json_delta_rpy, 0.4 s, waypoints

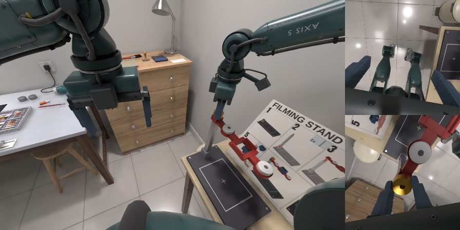R 424 -250 1051, 1 0 -100, -80 60 -1, 31. L 349 45 1126, 0 0 -100, 0 -100 0, 110. Base. Camera 112 -19 1336, 75 -17 -64, -22 -97 0

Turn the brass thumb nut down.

{"right": {"position": {"x": -0.3, "y": 0.2, "z": 0.2}, "rotation": {"roll": -0.1, "pitch": -0.5, "yaw": 0.1}, "grip": 0.38}, "left": {"position": {"x": -0.3, "y": 0.0, "z": -0.8}}, "base": {"forward": 0.1, "left": 0.0, "turn_left": 0.0}}
